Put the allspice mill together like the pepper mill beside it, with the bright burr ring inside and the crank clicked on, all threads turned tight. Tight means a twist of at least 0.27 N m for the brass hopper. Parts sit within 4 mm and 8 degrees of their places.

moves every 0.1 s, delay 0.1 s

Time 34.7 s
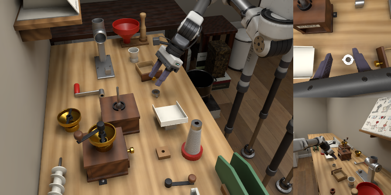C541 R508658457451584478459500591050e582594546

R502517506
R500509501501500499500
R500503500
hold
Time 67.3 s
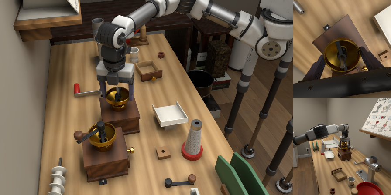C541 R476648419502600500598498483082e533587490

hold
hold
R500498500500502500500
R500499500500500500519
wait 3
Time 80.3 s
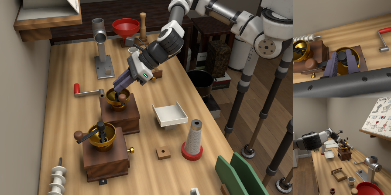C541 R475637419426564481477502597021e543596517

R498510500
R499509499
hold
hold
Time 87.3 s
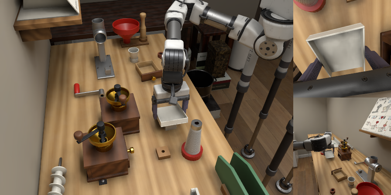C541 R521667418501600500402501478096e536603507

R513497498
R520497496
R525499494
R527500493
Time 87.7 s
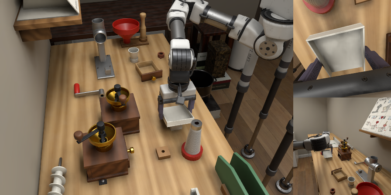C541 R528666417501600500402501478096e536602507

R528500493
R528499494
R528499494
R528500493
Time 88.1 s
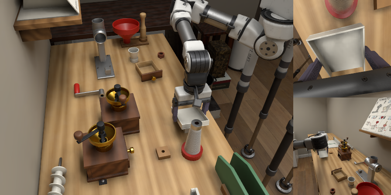C541 R540666414501600500402501478096e535600505

R527501494
R520502496
R512503497
hold
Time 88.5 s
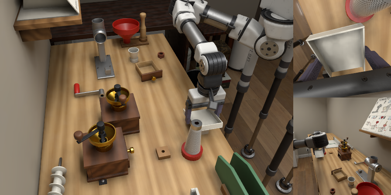C541 R550666412501600500402501478096e534599501

R501501499
R500500500
hold
R500500500500500500514
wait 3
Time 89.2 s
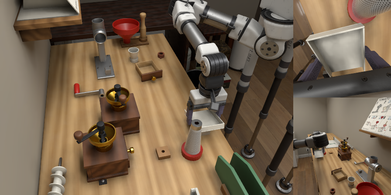C541 R550667412501600500402501478096e533599500

hold
hold
R500498500
R500488500e501498501
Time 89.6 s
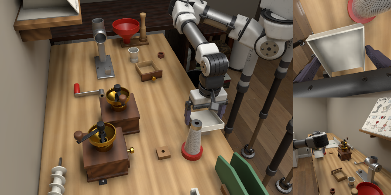C541 R550667412501600500402501478110e533599500

R499477500
R497472502499504500500
R493473505498509501491
R486483511497519502500
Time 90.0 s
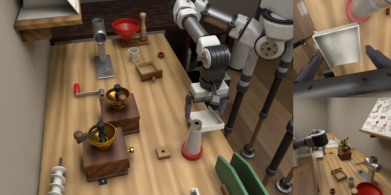C541 R550659412501600499402501480110e535596502

R480494516496528503483
R476500519495532503500
R475500520494532503493
R476500519494532503500
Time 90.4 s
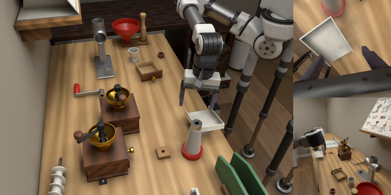C541 R542654418496600494402497518093e541593512

R476500519495533503492
R475500520495533504500
R475500521495533504492
R476500521495533504500
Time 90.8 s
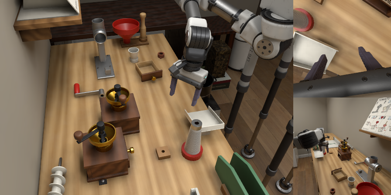C541 R531654426487599490422496563078e549591522

R477500521495532504494
R480500523496532504500e514495511
R482500526498533505496e510501510
R485501528500533506500e507503508
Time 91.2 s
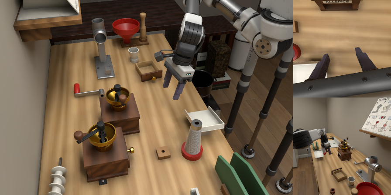C541 R521654436477597492461498592064e556589528

R488501529501533506496e503510507
R490501531502533506500e504505507
R492502532502533506495
R494502533503533506500
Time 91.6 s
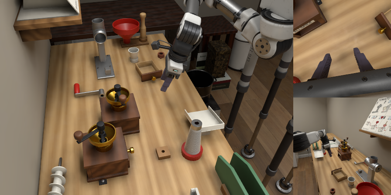C541 R515655448469595507511497599056e558591531

R494501533504533505496e501497500
R494501534504533505500
R494502533503533506496
R495501533503533506500
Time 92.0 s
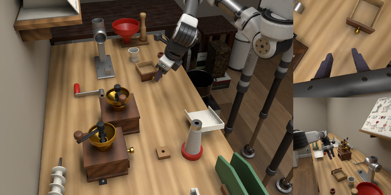C541 R513656463470591527557495582047e560589531

R496502532503532506500
R497505528503528505500
R497508523503522504500
R498512515502513502500
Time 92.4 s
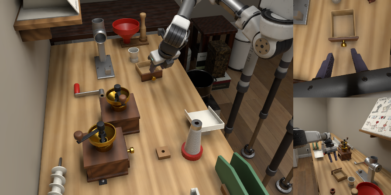C541 R511657476479587544588498547043e561587531

R499514507501505501497
R499509503
R500503501500500500500
hold
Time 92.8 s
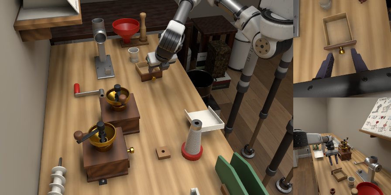C541 R510662480483586548593499536043e560589531

R500500499
hold
hold
hold
R498510502
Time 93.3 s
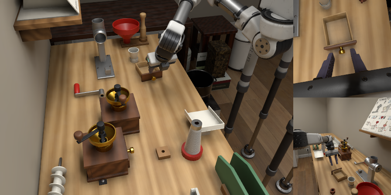C541 R510662480483586548593499536040e560589531

R496521504
R495525505
R495524505
R497521504
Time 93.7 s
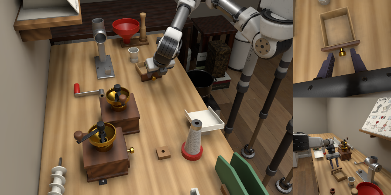C541 R508670482483586548593499536040e558592531

R499516503
R500509501
hold
R500500500
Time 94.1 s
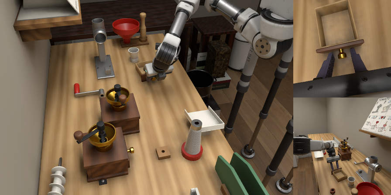C541 R508676483483586548593499536040e557596532

hold
R500500500500500500460
R500500500
hold
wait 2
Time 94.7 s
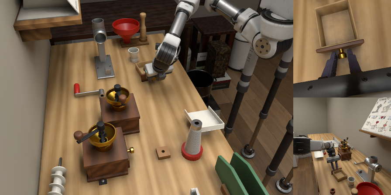C541 R508676483483586548593499536020e557596532

hold
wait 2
R501489498
R502478495500499500500
R503470489499495500500
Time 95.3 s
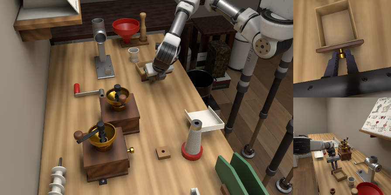C541 R508674482483586547593499536018e557595532

R505469480498490498500e503487497
R509471466498482496500e498490494
R512474454497474495500
R514476448496470495500
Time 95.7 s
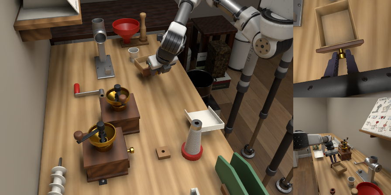C541 R510661474478588542587498550018e558590530

R515476447495470495500
R515476446495469495500
R515477446495469494500
R515481449495469494500
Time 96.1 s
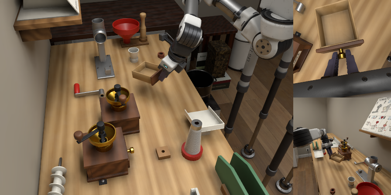C541 R517651451469592524555497583018e554587525

R514488455496469495500
R510508467497470494500
R506528480498471494500
R502539490499475495500e492535506
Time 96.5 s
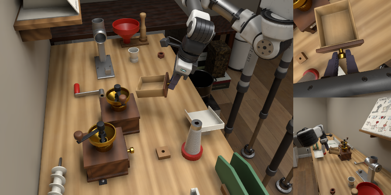C541 R523647433471596505512499599018e548590520

R500539496499481497500
R498531499499489500500
R496520500500496502500
R497509500500499502500
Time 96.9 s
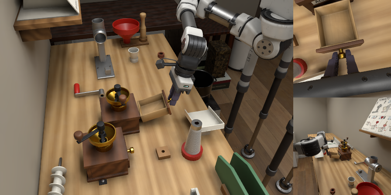C541 R523663430476597495483501598018e546603523

hold
hold
hold
R499502500500501501500
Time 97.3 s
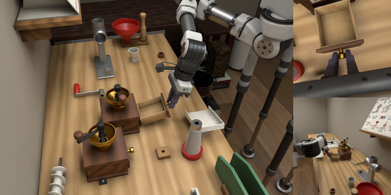C541 R522665429474596495482501598018e546604523

R497504500500501503500
R496505499499500504500
R496504499499500504500
R497503498500500503500
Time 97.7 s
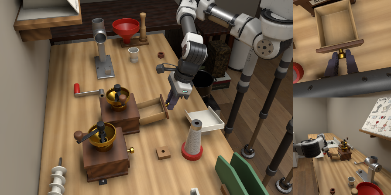C541 R521667429470595494482501598018e546604523

R499502497500499503500
R498501500500497502500
R497500504500495501500
R497497505
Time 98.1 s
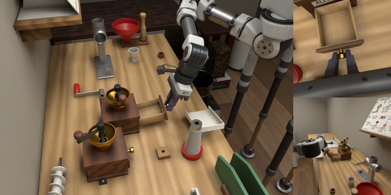C541 R520667429467594493479500598018e545605523

R499494503499499501500
R498497500499500503500
R496503499499500505500
R495507499499500506500
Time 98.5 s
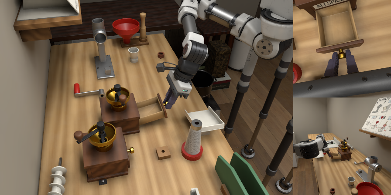C541 R519666430465593491477501597018e547605525

R496508500498500506500
R498505500499500504500
hold
hold
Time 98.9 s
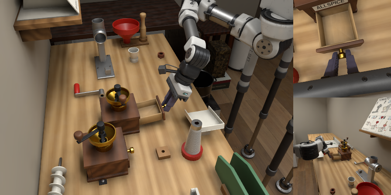C541 R518669430458590490477501597018e548606526

hold
R493504498499500503500
R486508496499500506500
R479508495499500506500
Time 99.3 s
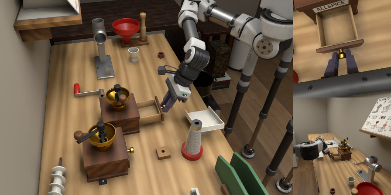C541 R515670429456589489478501597018e547607525

R474506494499500505500
R471504494
R470501494
R474499494
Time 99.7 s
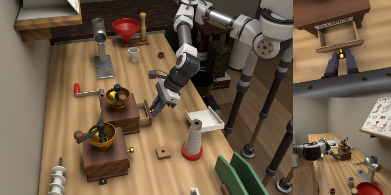C541 R504673426451587488478500597018e545610523

R479499495
R485500497
R490500497
R495499498
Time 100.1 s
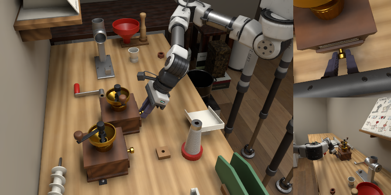C541 R496673424451587488478501597018e542610520

hold
hold
R498499499499500501522
hold
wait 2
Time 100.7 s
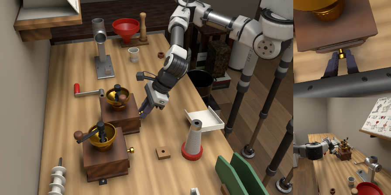C541 R495673424451586488478501597025e542611519

hold
R500500501
R505496502
R513489503
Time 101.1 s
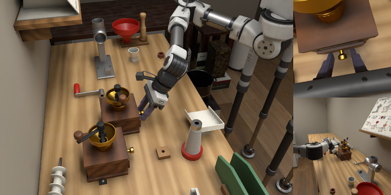C541 R495673424451586488478501597040e542611519

R520482503501497500500
R524480500501491500500
R525481496500483500500
R525484490499474500500
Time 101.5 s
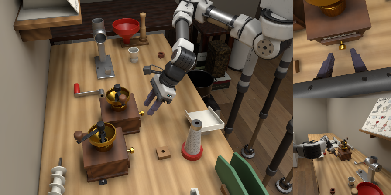C541 R503666425451586486472500596040e545607523

R525486487499468500497
R525487486498466500500
R526487487498466500500
R526486487499467500500
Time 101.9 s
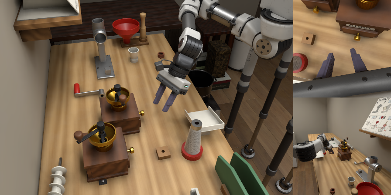C541 R514659420462586465433502575040e552606530

R526486487499467500500
R527487487498466501500
R527487488498466501500
R527486489499466500500
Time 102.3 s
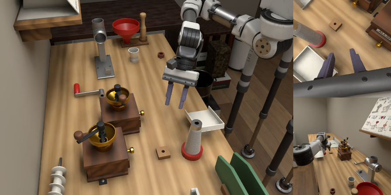C541 R526653415484584449406502533037e555610533

R525488490499468500500
R522493491499473501500
R517501493499480501500
R509509495499490500500
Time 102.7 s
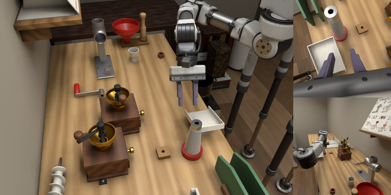C541 R536648411508583445401501487037e551616530

R503510497500497499500
R501505499
hold
hold
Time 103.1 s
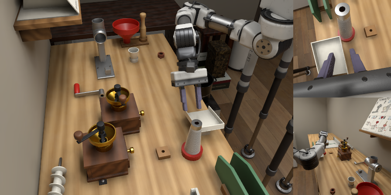C541 R539651409514583445402501478037e549619528

hold
R503502501505500502512
R507503502511500503527
R510502501515500503500
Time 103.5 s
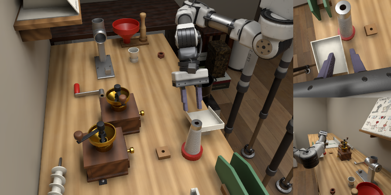C541 R540652410512586450402501478037e549617528

R511502501516500503540
R511503502516500504540
R511503502516500504540
R511502502516500503527
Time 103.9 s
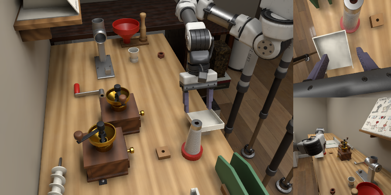C541 R544653411507596472402500478076e543602519

R511502502516500503527
R510503502515500503500
R509505502513500503500e488492472
R506513501509500502500e485513481
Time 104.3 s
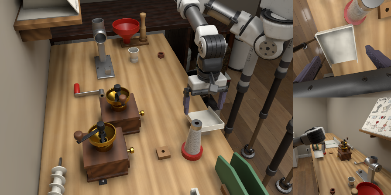C541 R549654412502600495402501479110e539590506

R503520500
R501521500
R501519500
R500517500
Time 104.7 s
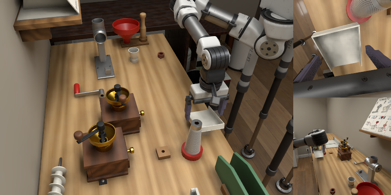C541 R550662412501600500402501479110e534594501

R500514500
R500508500
hold
R500500500
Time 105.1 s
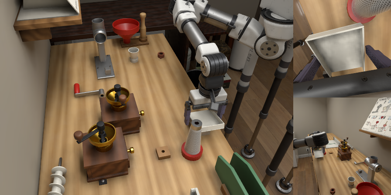C541 R550667412501600500402501479110e534597500

R500500500500500500496
hold
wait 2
R500500500500500500496
hold
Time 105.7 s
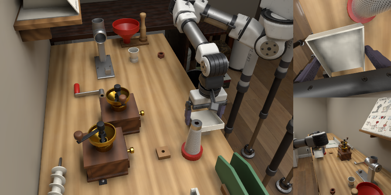C541 R550667412501600500402501479106e534597500

R500500500500500500496
hold
R500500500500500500496
hold
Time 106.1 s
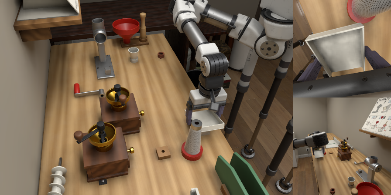C541 R550667412501600500402501479098e534597500

R500500500500500500496
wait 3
R493498502
R485496504
R476497506
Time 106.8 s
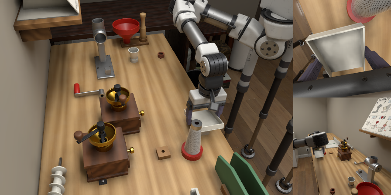C541 R549667412501600500402501478096e534597501

R470499508
R467500509
R466500509
R467500508
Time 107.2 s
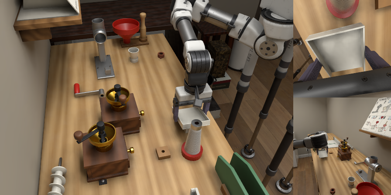C541 R537666415501600500402501479096e536598505

R468500508
R476502506
R485503504
R493502502
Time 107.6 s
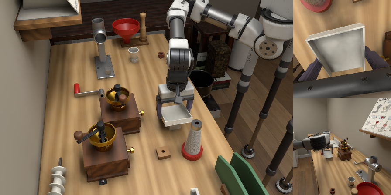C541 R524667418501600500402501479096e536600508

hold
hold
R500500500500500500514
hold
hold
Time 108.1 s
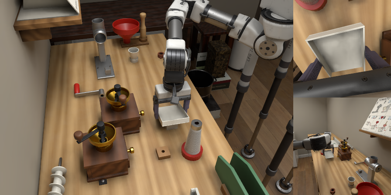C541 R522667419501600500402501478096e536600508

hold
R500498500
R500489500
R500479500
